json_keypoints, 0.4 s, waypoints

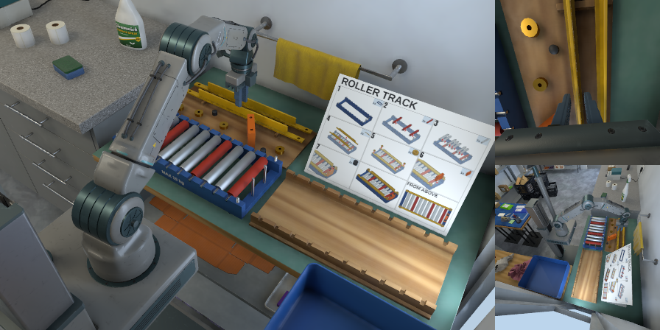R 696 110 79, 0 1 -100, 100 0 0, 22. Base. Camera -247 -539 912, 59 39 -70, 56 -83 1
{"arm": {"points": [695.8, 108.9, 198.7, 674.9, 109.7, 78.7, 717.0, 109.5, 78.7]}, "base": [0.0, 0.0, 0.000]}

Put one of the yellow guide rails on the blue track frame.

{"arm": {"points": [695.7, 109.0, 162.1, 674.8, 110.0, 42.1, 716.9, 109.8, 42.1]}}
